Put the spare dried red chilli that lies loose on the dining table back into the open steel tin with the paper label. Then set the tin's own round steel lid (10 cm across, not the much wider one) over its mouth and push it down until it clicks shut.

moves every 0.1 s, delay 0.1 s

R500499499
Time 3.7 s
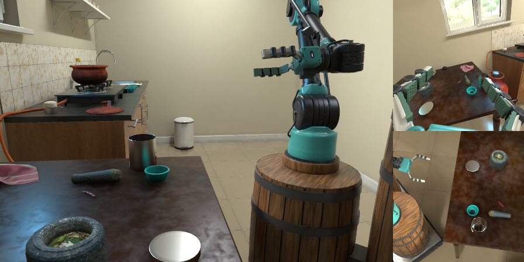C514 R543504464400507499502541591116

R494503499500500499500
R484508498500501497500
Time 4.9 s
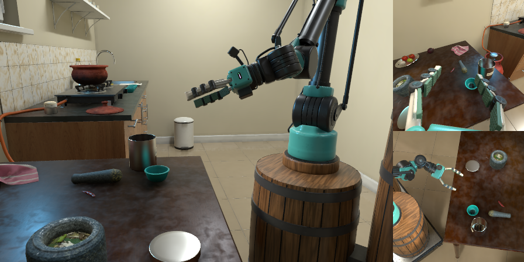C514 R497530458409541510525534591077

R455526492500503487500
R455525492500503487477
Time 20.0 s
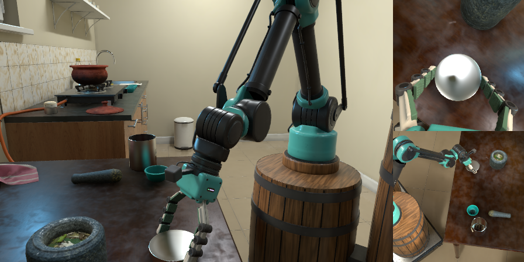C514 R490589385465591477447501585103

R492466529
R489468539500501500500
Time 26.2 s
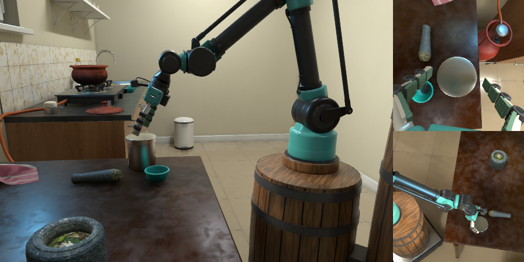C514 R452561503459591503510501600113

hold
hold
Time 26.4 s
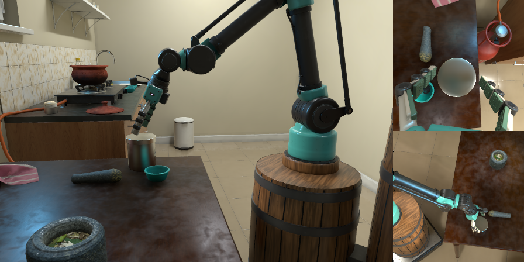C514 R452560503459591503510501600090

R502499500500500500470
hold
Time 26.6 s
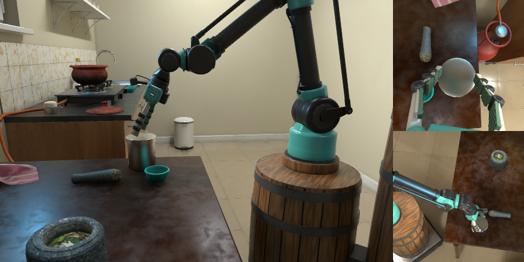C514 R452560503459591503510501600078

R501499500
hold
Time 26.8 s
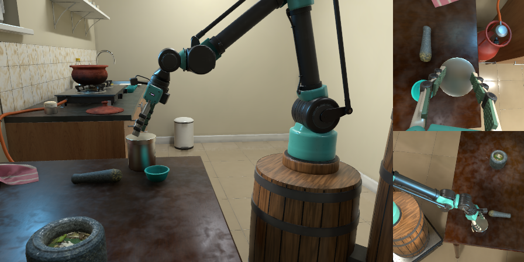C514 R452560503459591503510501600060

hold
R501503500
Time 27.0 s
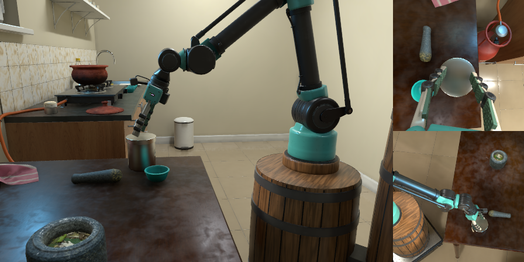C514 R452560503459591503510501600060

R501508500
R500510500
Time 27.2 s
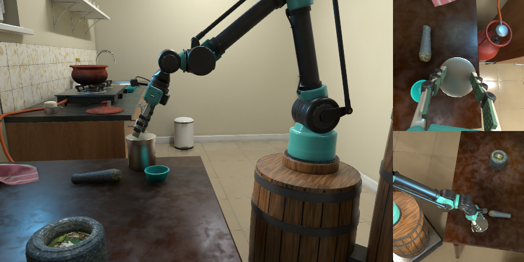C514 R452562503459591503510501600061

R501511500
R501510500
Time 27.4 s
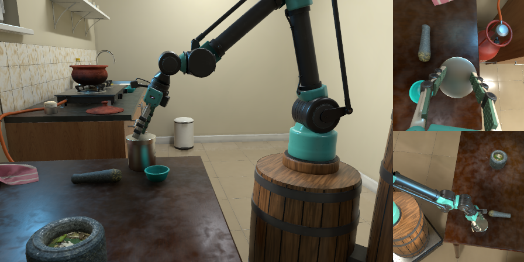C514 R452563503458591504510500600063

hold
hold
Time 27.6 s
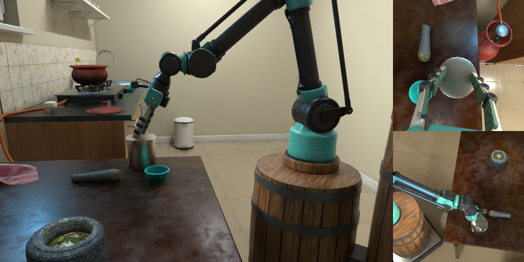C514 R452563503458591504510501600064

R501500500499500499494
R501490500499500499529
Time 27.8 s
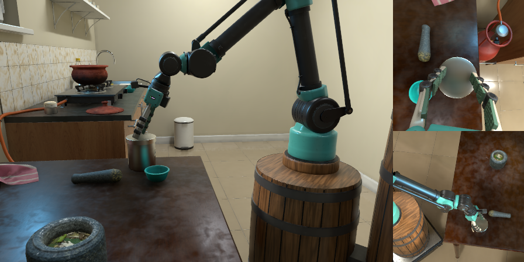C514 R452563503458591503510501600063

R502475500
R505461499500500500540
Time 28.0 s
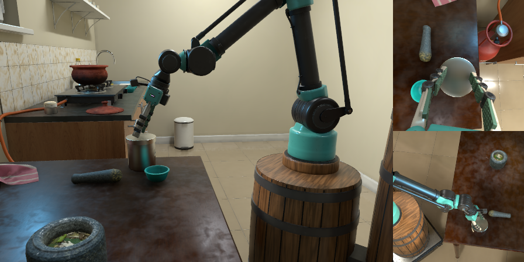C514 R452558503459591503510501600059

R511457499500500500540
R515458499500500500540
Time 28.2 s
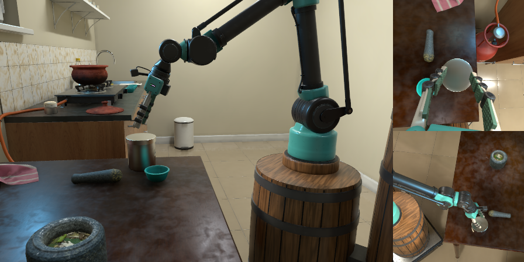C514 R454551503459591503510501600061

R516463500500500501540
R515469499500500501540
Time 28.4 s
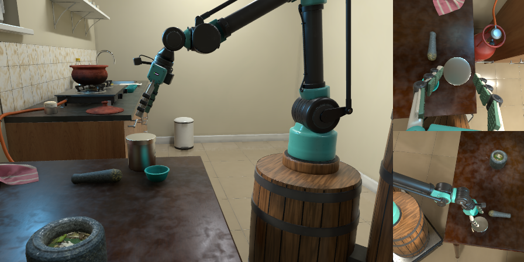C514 R457542503459591503510501600083

R512475499
R509481499
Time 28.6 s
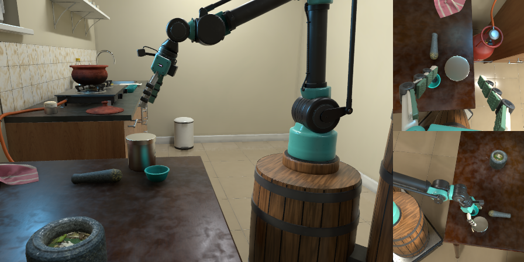C514 R460536502459591503510501600101

R505489500
hold
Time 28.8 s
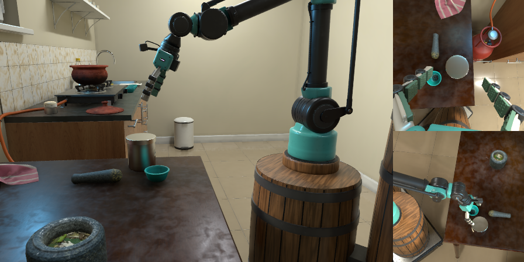C514 R461533502459591503510501600116

R501499500
hold
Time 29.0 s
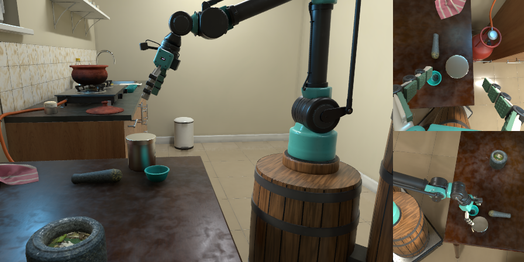C514 R461532502459591503510501600116

hold
hold
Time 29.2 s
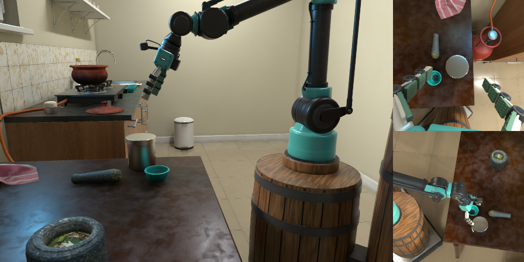C514 R462532502458591503510501600116

hold
hold
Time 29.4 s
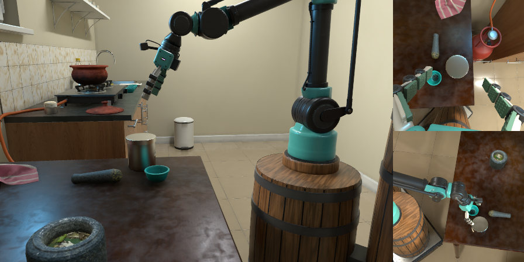C514 R462532502458591503510501600116

hold
hold
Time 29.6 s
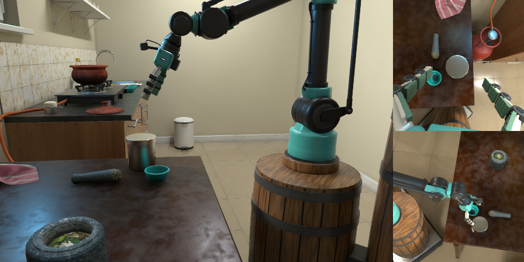C514 R462532502458591503510501600116

done
